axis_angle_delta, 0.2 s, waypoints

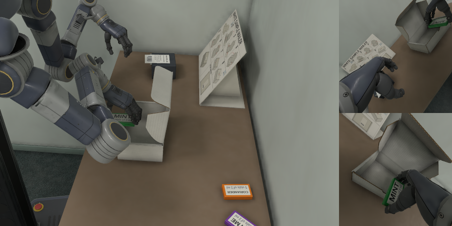R 348 25 108, 0 0 -100, 98 -20 0, 86, tips 15 -4 125, 21 96 125, 4 98 125, -13 98 122, -28 93 107. L 356 380 166, 14 -10 -98, -80 57 -17, 62, tips 15 -8 124, 24 -85 125, 6 -85 125, -9 -41 66, -21 -39 60. Base. Camera 320 -946 895, 15 77 -62, 99 -16 4

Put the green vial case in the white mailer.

right position: 3.4 -0.6 -0.3; gripper: 7.1; thumb: 0.0 1.4 0.2; index: 0.0 -1.0 0.1; middle: 0.0 -0.3 0.0; ring: 0.0 -0.2 0.0
left position: 0.0 0.0 0.0; rotation: 0.84 0.54 -0.02 0.1; gripper: 6.2; thumb: 0.0 0.0 0.0; middle: 0.0 0.0 0.0; ring: 0.0 0.0 0.0; little: 0.0 0.0 0.0
base: 0.0 0.0 0.0
